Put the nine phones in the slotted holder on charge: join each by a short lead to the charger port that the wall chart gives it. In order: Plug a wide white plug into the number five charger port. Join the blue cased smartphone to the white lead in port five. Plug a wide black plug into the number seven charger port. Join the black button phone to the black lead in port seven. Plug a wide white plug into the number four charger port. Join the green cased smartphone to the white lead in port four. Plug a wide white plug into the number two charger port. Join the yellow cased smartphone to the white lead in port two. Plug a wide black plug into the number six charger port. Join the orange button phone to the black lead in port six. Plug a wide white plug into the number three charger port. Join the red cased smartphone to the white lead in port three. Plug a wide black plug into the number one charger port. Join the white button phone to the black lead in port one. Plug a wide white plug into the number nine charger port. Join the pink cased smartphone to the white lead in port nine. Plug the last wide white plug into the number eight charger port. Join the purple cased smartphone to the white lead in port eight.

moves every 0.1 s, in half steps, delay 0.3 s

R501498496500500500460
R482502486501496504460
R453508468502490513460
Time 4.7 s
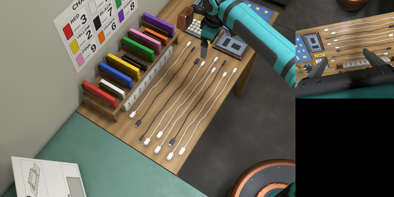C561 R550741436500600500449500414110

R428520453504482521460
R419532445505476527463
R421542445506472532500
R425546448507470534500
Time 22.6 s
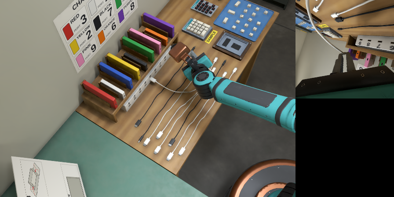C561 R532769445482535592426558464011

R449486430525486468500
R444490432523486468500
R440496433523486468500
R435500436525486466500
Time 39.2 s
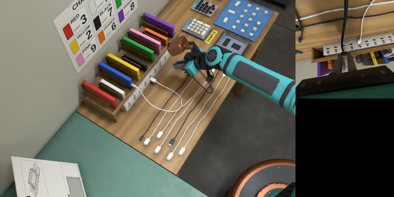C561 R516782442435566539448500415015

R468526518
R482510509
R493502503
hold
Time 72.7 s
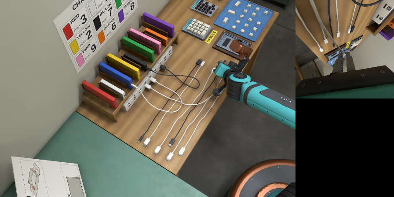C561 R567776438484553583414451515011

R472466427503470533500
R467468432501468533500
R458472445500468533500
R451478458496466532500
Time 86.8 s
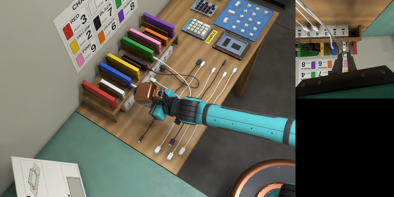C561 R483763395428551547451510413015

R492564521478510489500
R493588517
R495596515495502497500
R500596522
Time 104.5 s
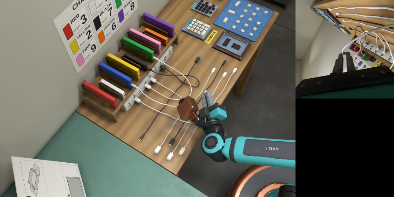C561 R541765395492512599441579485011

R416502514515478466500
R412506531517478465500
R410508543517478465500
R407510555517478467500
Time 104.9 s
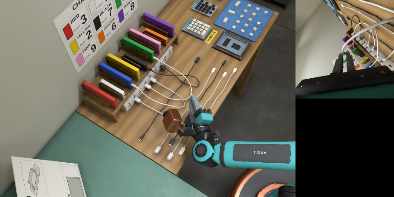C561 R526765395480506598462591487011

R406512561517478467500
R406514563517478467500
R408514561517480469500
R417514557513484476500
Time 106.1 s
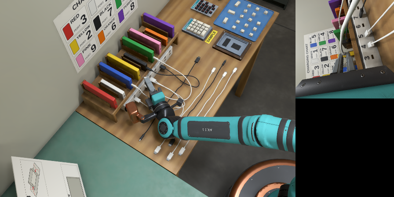C561 R486772421459500591500600500011

hold
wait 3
R497500504500502500500
R494500507
R490500508500502500500
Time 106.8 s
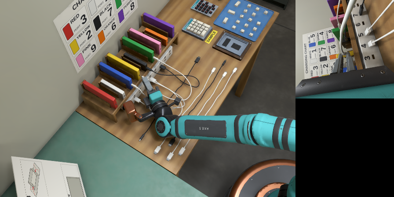C561 R485773421459500591500600500011

R493498507
R493498505
R493498505
R493498507
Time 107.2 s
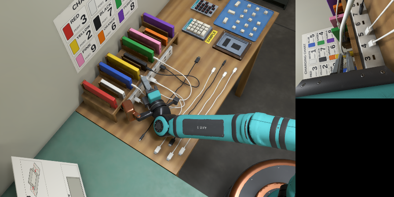C561 R483773423460500592500600500011

R491496506
R490496508
R490498508
hold
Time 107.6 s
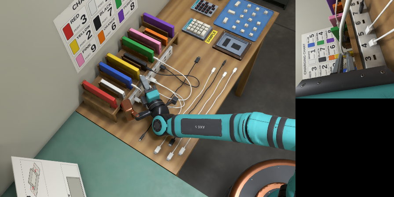C561 R482773424461500592500600500011

hold
R493498505
hold
R493498507
hold
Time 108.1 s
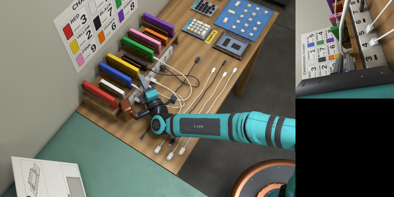C561 R482773424461500592500600500011

hold
R498498502
R502498500
R504498499
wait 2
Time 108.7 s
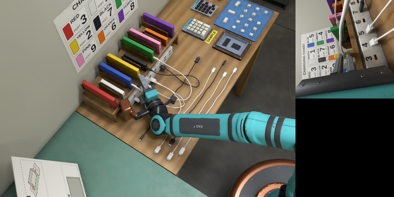C561 R481773424461500592500600500011

R502498498500500500515
R502498498500500500508
hold
hold
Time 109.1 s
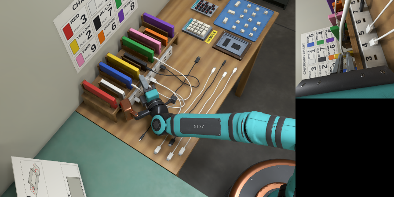C561 R482773424460499592500600500021

hold
hold
R513494476
R524488452
R535460440498502502500
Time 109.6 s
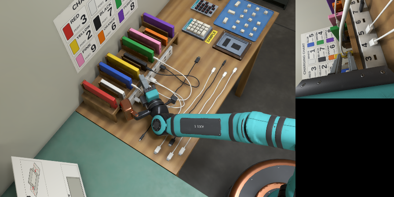C561 R482773424460500592500600500019

R541432449495504505500
R549416471491510514500
R558424493485514524511
R561450512482518529500
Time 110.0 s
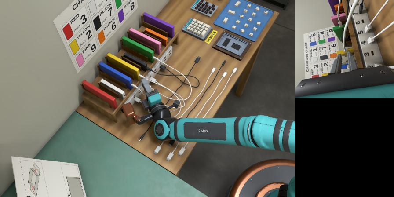C561 R486769416460500592499600500019

R559472522480520531500
R558492526479522533500
R558500528479522533500
R558504528479520533500
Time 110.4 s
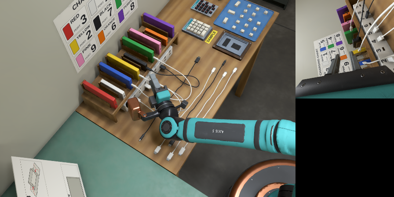C561 R497757416470504595482598490030

R557504530479520533500
R555506530479522533500
R553506531479522533500
R552506533479522533500
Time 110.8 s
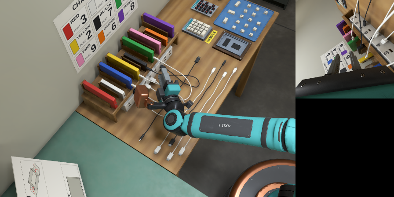C561 R506757420480511597462591482030

R552506533479520533500
R550506535479520533500
R550506537479520533500
R547508538479522533500
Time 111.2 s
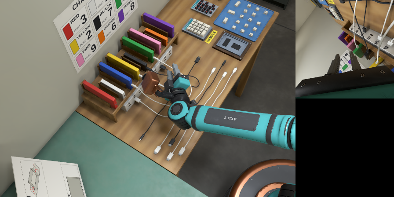C561 R517759427490522597439576477030

R545508538479522533500
R543508541479522533500
R540508543479520533500
R540510545479520533500
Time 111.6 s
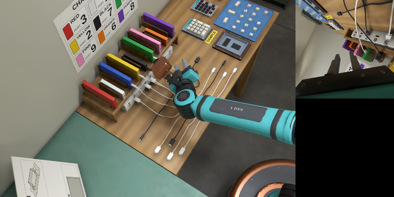C561 R526761434497534594422558477030

R538510546479520533500
R535510548479520533500
R535514550479520533500
R535518550479520533500
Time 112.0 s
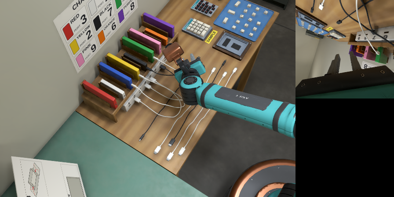C561 R533763443501546589409537482030

R535526550480520531500
R533544549482520529500
R529560547485518525500
R523574535488512518500
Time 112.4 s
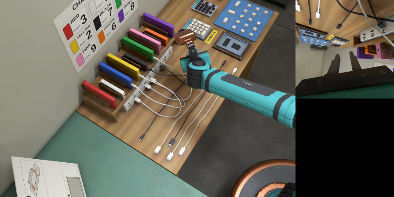C561 R538766451501557582402518489030

R518578524491508513500
R511562515
R507542507
R504520501
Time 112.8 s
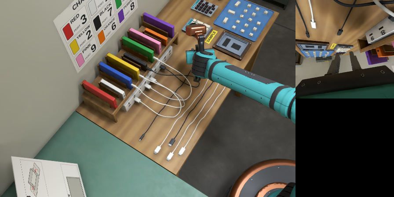C561 R543778459500564576400502498030

hold
R500498498
hold
hold
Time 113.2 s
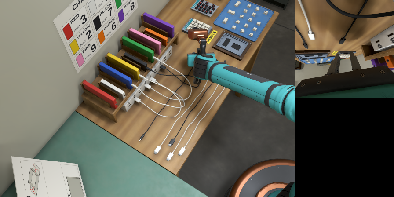C561 R544786461500565576400500499030

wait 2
R501518504500496502500
R500536512500492502500
R499550516500492502500
R498546512500494500500
R498536508
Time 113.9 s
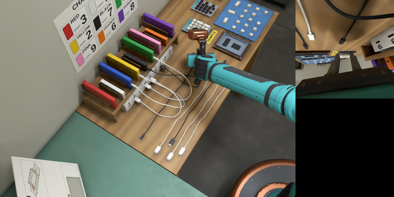C561 R544789462498565576400500497030

R501526504
R502516502
R502508500
hold
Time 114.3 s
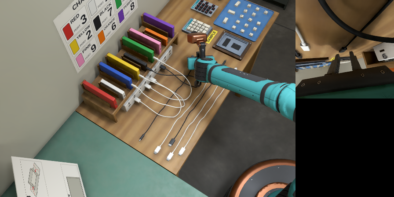C561 R544797464496566575400500494030

R500500498
hold
R500498498500500500470
hold
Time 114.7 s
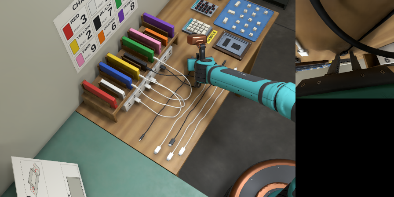C561 R544798465496566575400500494030

hold
hold
hold
hold
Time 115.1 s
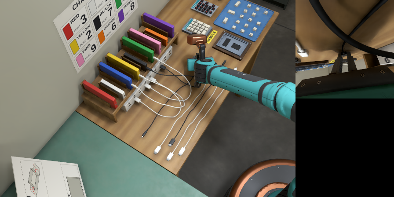C561 R544798464496566575400500494015

R499474496504498503500
R497450495507496506500
R488428489513488509500
R479422483518480512500
R470430478522470513500
R464442474520466512500
R460452474516462509500
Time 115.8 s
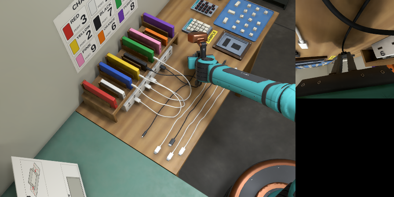C561 R542790464490561578401497490015

R459454471514462509500
R459454471511460506500
R457452469507460506500
R457450469504458503500
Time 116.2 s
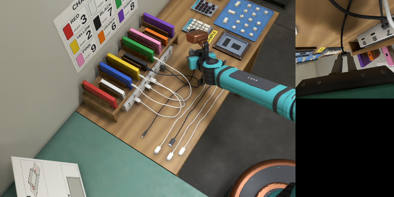C561 R535779459466549580406493465015

R455450469502458500500
R455450469499458494500
R453452468496460489500
R453458468493462482500
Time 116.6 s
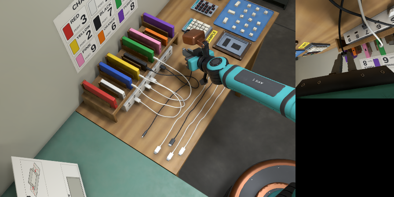C561 R528772454448546572417492445015

R453468468492464478500
R457494473491468476500
R459520480489474475500
R469556490489484482500
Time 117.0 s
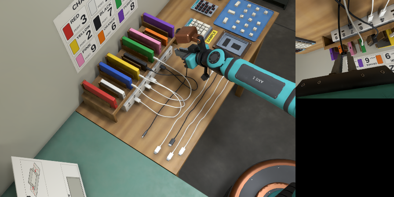C561 R519764449436552557432497427015

R476582495492492488500
R478594489
R472590478
R462578464
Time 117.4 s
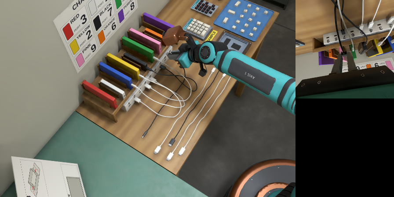C561 R512772446437565543444500417015

R455566458
R461550470
R476534489
R490520500
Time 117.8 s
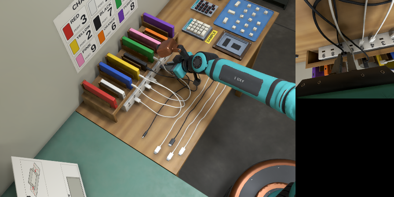C561 R506786442437565543444500417015

hold
hold
hold
hold
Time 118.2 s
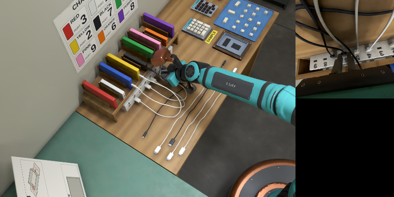C561 R502793440437565543444500417015

hold
hold
hold
hold
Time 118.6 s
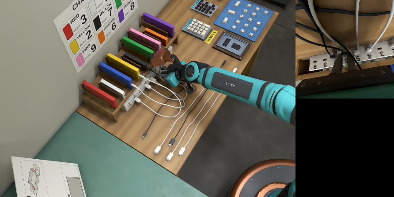C561 R502793440437565543444500417015

hold
hold
hold
R498498500496500497500
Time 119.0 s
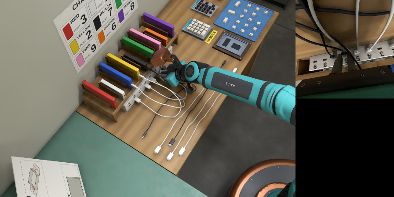C561 R502793440437565543444500417015

R496500501495500495500
R493500505
R491498504498500498500
R491498504
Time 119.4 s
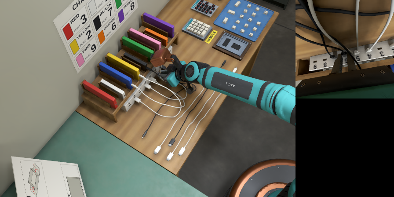C561 R501793440438566542444500417015

R491498504
R491498504
R489498506
R488498508
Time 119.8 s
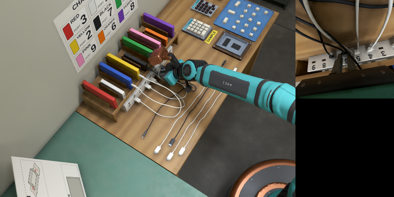C561 R500793441439568541444500417015

R486498507
hold
R493498503
hold
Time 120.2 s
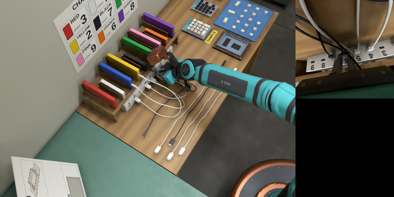C561 R499793442439568541444500417015

hold
R498498500
R503498496
hold
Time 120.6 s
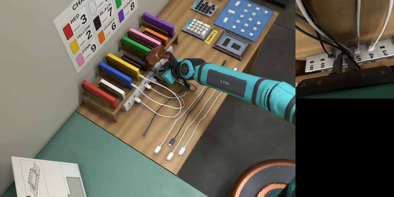C561 R498793442439569541444500417015

hold
hold
R503498496500500500514
R503498496500500500508
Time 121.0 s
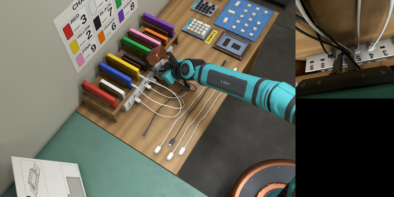C561 R498793442439568541444500417015

hold
hold
hold
hold
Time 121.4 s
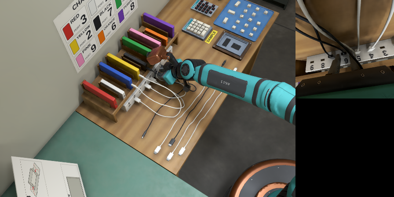C561 R499793442439568541444500417023

R517476487
R536452475
R555422460500496498500
R561410453500492498500
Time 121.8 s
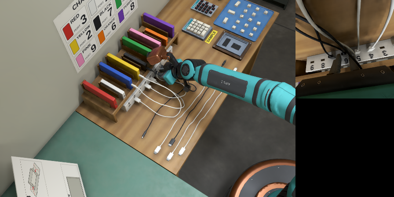C561 R499793442439568541444500417023

R549410440500482498500
R531418427501470496500
R508436418499460496500
R492450417499456496500
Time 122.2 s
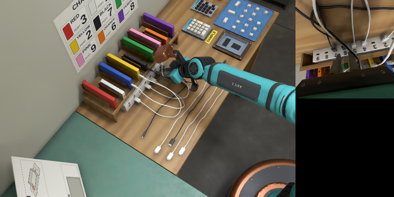C561 R509777433437568538448500415023

R482464419499454496500
R479468420501454496500
R477472420501454496500
R477474422499454496500
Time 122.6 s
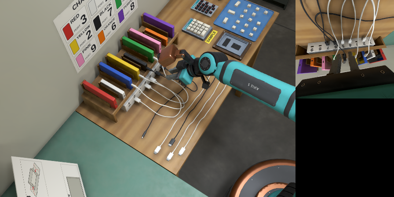C561 R510768420432570524468501405023

R473480423499454496500
R468486424499454496500
R466492424499454496500
R464498425499454496500
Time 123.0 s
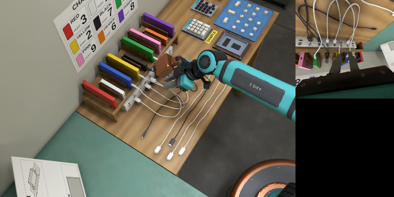C561 R505764406431572504497503400023

R460506427499454496500
R455512430499454496500
R453522429499454496500
R453532429499454496500
